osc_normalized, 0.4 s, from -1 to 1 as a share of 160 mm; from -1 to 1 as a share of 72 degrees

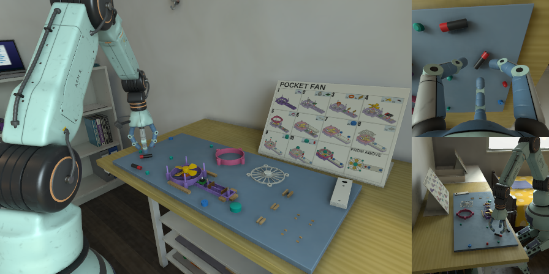R 376 296 64, 0 0 -100, 54 84 0, 44, tips 0 -35 147, 23 13 147, -24 14 147. Base. Camera -111 -498 441, 67 64 -37, 67 -74 -6

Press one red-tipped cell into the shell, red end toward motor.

[0.004, 0.040, -0.050, 0.001, -0.004, -0.009, 0.64, 0.000, 0.027, -0.007, -0.028, -0.009, -0.007, 0.028, -0.019, -0.007, 0.000, 0.000, 0.000]
